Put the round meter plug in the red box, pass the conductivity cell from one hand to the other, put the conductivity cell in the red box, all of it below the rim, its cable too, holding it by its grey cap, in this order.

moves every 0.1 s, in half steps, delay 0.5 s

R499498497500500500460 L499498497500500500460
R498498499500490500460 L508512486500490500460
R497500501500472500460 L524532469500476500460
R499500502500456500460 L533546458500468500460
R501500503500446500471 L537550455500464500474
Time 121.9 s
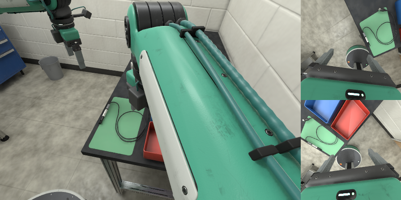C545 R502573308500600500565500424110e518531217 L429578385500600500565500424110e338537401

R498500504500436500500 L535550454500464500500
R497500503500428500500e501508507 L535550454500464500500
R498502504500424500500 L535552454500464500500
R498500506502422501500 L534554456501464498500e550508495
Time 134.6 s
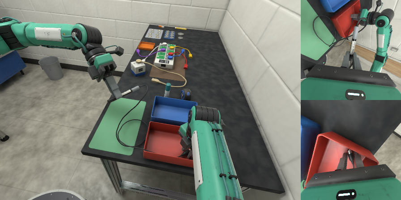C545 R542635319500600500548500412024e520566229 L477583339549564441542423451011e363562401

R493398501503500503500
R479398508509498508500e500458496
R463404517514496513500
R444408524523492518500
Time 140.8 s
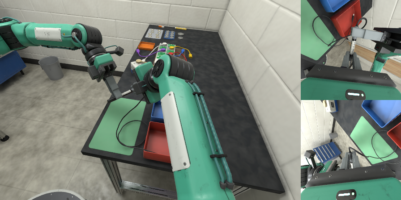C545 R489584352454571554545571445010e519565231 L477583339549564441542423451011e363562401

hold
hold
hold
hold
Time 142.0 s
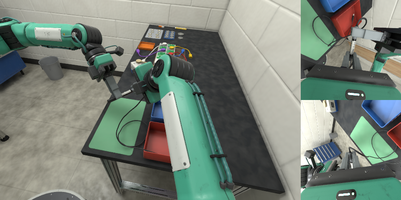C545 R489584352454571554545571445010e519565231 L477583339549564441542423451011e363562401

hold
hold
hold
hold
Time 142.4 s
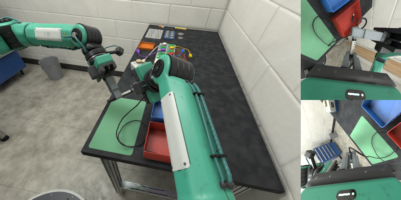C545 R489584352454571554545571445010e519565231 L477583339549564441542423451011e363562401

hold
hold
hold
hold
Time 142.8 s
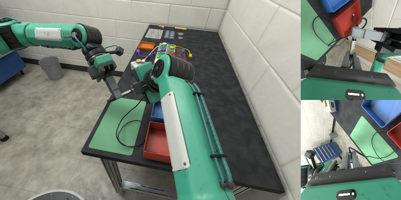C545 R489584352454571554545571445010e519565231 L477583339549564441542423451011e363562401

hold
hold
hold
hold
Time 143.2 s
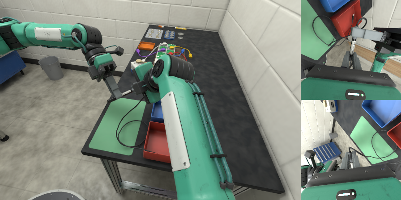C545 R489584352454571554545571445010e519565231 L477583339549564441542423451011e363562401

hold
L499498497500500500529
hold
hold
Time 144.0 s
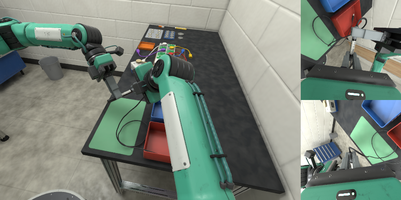C545 R489584352454571554545571445010e519565231 L477583339549564441542423451017e363562401

L451456553513500510500
L447464558521500518500
L455478550526500522500
R506502496496502500500 L462492543527500522500
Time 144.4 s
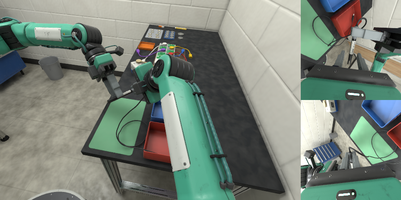C545 R489584352454571554545571445010e519565231 L477583339549564441542423451040e363562401

R523512488486510498500 L467500536529500523500e506454496
R539520480477516497500 L468502534528500525500
R545522476473520497500 L469502532528500525500
R548524475471520496500 L476502527524500521500
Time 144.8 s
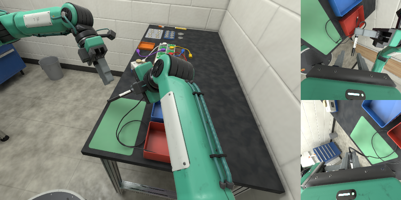C545 R489584352454571554545571445010e519565231 L466574352543575449548433443040e355553402

R547522476472522495500e500472506 L487500514513500510500
R547524476472522495500e499474508 L495498502
R547520476473522493500e497478512
R547522476473524493500e496480514 Le504500500
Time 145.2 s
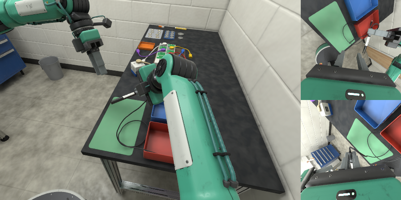C545 R494587350458576550542565436010e520563231 L460574359530588464557453433040e356546402

R547522476475524492500e496484514
R547524476475524492500e495486511
R547520476476524490500
R545522476477524488500
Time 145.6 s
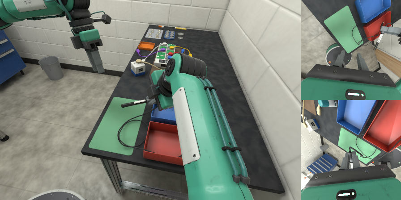C545 R504592345468586538531548418010e520558232 L457574363522594474561466428040e357542401

R545522476479526489500
R548528475479526489500
R548536475479526487500
R544552477480524485500
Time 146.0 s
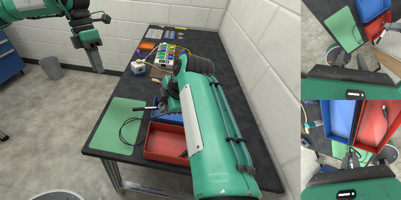C545 R516598340480595524515527405010e519553234 L457574363522594474560466428040e357542401

R539572480484520487500e493516521
R529586484489516491500
R515590491
R502584494499502497500
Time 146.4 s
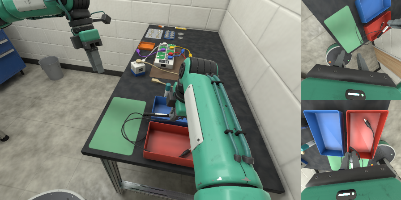C545 R527604335491599511497510401010e518552237 L457574363522594474560466428040e357542401

R499566497
R498542499
R496520498
hold
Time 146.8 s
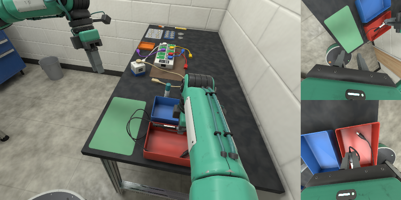C545 R534621331499600500484500401010e517558240 L457574363522594474560466428040e357542401

hold
hold
hold
hold
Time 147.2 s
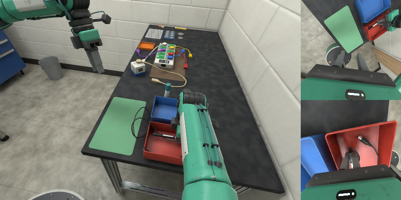C545 R535634331500600500483500401010e517563240 L457574363522594474560466428040e357542401

L500498496
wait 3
R499504497
R499508497500500500510
R501506498500500500509
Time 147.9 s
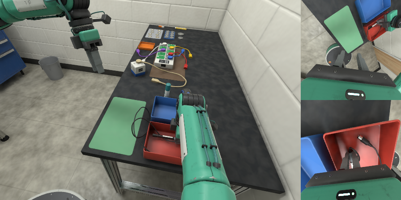C545 R534634331500600500483500401010e517563240 L457574363522594474560466428040e357542401

hold
hold
R498494499
R498466499e500482506
R498432499e501464503
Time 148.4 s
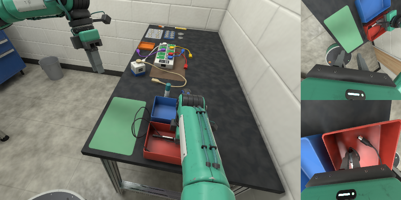C545 R535635331500600500483500401019e517564240 L457574363522594474560466428040e357542401

R496410498500492500500e502458501
R492404499500480500500e499456502
R486416503500460500500
R478434506500442500500
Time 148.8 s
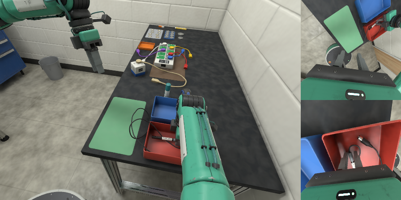C545 R535635331500600500483500401019e517564241 L457574363522594474560466428040e357542401

R469446511499424502500
R465452511499410502506e493482517
R461454510500402500500e494480515
R460458511500398500500e492484518
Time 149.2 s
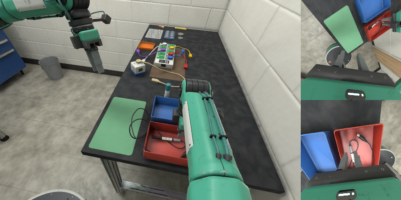C545 R534618331500600501491501400019e517555239 L457574363522594474560466428040e357542401

R460466511500396500500e492492518
R462470512500396500500e491490520
R463474510499396502500e491496520
R463478510499396502500e491498520
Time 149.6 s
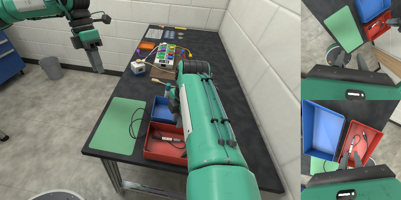C545 R528606334500600500544500410023e517550241 L457574363522594474560466428040e357542401

R463484510502396501500e493498517
R463488510502398501500
R463490510500398500500
R463494510500396500500
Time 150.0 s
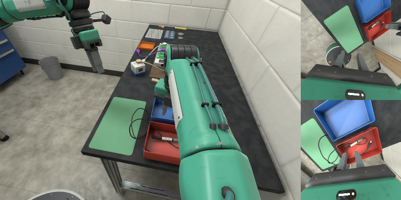C545 R519597337500600500597500477025e515546244 L457574363522594474560466428040e357542401

R463496510500396500500e491504520
R463498510502396501500e492500518
R463496510502396501500e492506518
R464500509500396500500e491508522
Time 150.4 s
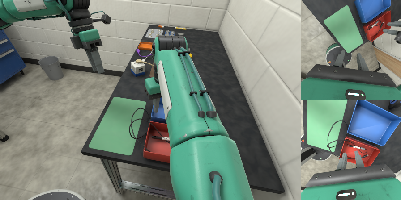C545 R511594340500600500585500552025e514546247 L457574363522594474560466428040e357542401

R464500509500396500500e491508522
R464500509502398501500e491508520
R466506509501398503500e491510516
R470512509500398500500e491512516
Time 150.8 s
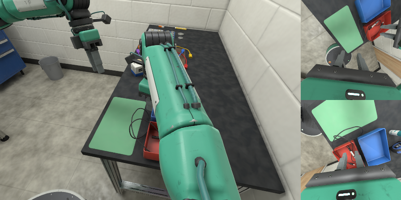C545 R503594343500600500523500597025e512546250 L457574363522594474560466428040e357542401

R476518505500408500500e494516515
R484526502502418501500e497522512
R491532501502434501500e499526508
R496532498500450500500e499520502
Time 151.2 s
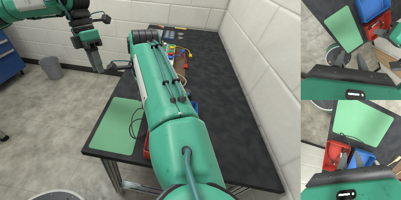C545 R495595345500600500448500585025e511548254 L457574363522594474560466428040e357542401

R499518497500472500500
R499504497500490500500
R499496497
hold
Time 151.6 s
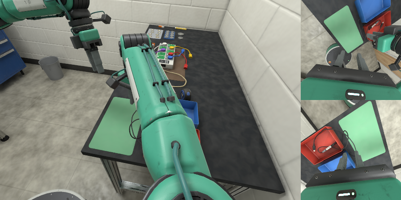C545 R491599347500600500408500540025e510550256 L457574363522594474560466428040e357542401

hold
L501498498
R502498496
hold
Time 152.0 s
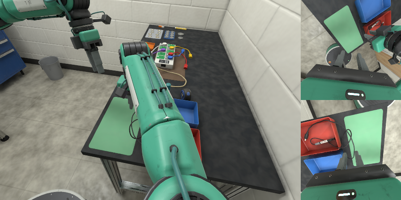C545 R491603347500600500401500517025e510553256 L457574363522594474560466428040e357542401

hold
hold
R491532496
R483566493502500501500
R483566493
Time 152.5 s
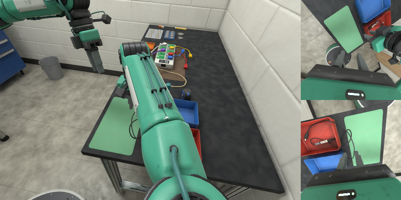C545 R491603347500600500401500517025e510553256 L457574363522594474560466428040e357542401

R489544495
R493522497
hold
R499500497
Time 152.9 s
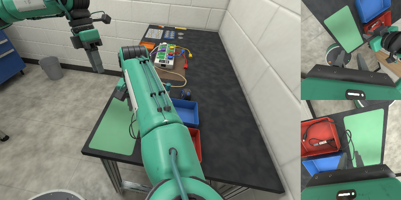C545 R489611346500600500401500517025e510557255 L457574363522594474560466428040e357542401

R501500498500500500474
hold
L499498497
hold
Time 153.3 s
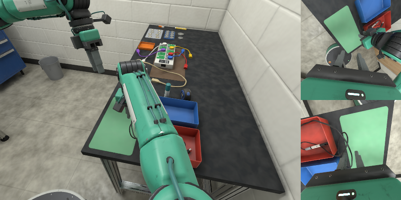C545 R487617346500600500401500517025e510560255 L457574363522594474560466428040e357542401

hold
hold
R504464495500502500500
R514436488500508500500e505464493 Le504502500
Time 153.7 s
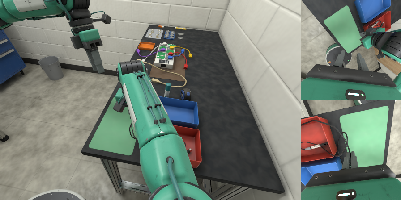C545 R488617346500600500401500517003e510561255 L457574363522594474560466428040e357542401

R540438473501526498500
R565460460500544500500
R581480452500554500500
R587494448500556500500
R587500448500558500500e521500446
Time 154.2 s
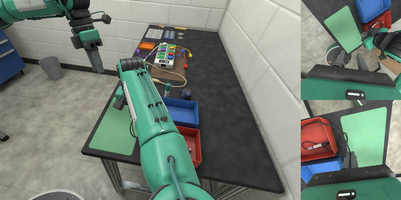C545 R488612346500600500402500518003e511559255 L457574363522594474560466428040e357542401

R587500448498558499500e517496451
R587504448498560499500e514500452
R581518452500566500500e512510462
R561546465501572498500
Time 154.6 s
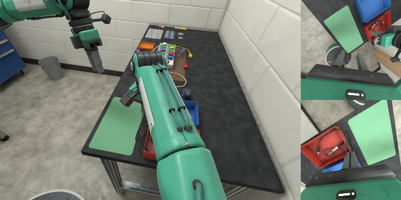C545 R505605336500600501416500554003e516555243 L457574363522594474560466428040e357542401

R534576477499574497500
R513592490499568497500
R502590496500562500500
R498574499500550500500e495536507
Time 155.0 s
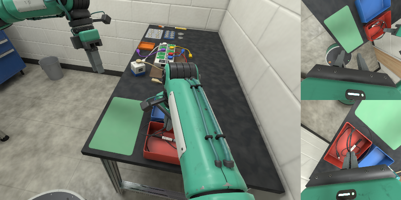C545 R524607325499600500450499587003e520555232 L457574363522594474560466428040e357543401

R498552499501540498500e496520509
R498526499501540498500
R499508497500548500500
R499498497500566500500
